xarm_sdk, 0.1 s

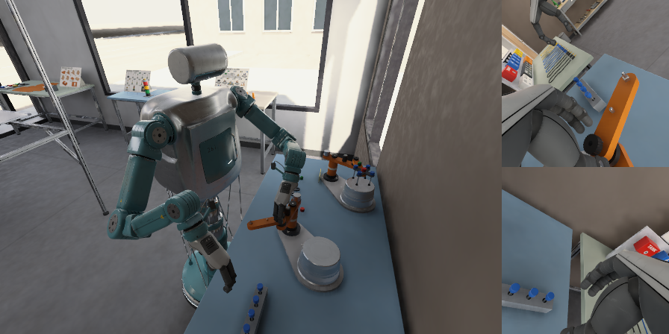R 450 -395 253, 0 0 -100, 98 -20 0, 59, tips 15 10 124, 21 84 125, 4 84 126. L 453 -47 203, 0 -1 -100, -19 98 -1, 46, tips 15 -14 124, 21 -75 125, 4 -75 126. Base. Camera 761 -677 852, -49 70 -53, 83 56 -3
right.set_servo_cartesian([450.2, -394.9, 253.3, 179.8, 0.0, 78.2])
right.set_gripper_position(523)
right.move_thumb(14.8, 9.6, 124.3)
right.move_index(20.9, 83.5, 125.2)
right.move_middle(3.6, 83.8, 125.6)
left.set_servo_cartesian([452.7, -46.7, 203.2, -179.7, 0.0, -168.9])
left.set_gripper_position(407)
left.move_thumb(15.3, -14.1, 124.1)
left.move_index(21.4, -74.6, 125.3)
left.move_middle(3.9, -75.4, 125.6)
base.move(0.0, 0.0, 0.0)

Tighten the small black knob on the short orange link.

right.set_servo_cartesian([450.1, -394.8, 253.3, 179.8, 0.0, 78.2])
right.set_gripper_position(524)
right.move_thumb(14.8, 9.0, 124.3)
right.move_index(20.9, 83.2, 125.1)
right.move_middle(3.6, 83.9, 125.6)
left.set_servo_cartesian([452.4, -46.8, 203.3, -179.6, 0.0, -169.0])
left.set_gripper_position(432)
left.move_thumb(15.5, -14.6, 124.2)
left.move_index(21.4, -77.9, 125.2)
left.move_middle(3.9, -78.0, 125.6)
